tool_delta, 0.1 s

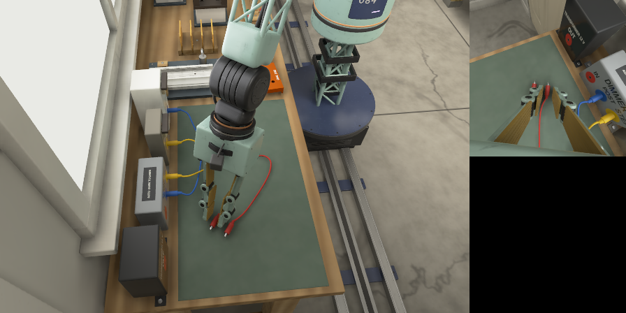R -45 770 383, -16 94 -31, -89 0 45, 27. Base. Camera 1546, 0 82 58, 100 0 0

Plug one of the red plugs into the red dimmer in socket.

R498500504500500500500 B500500500
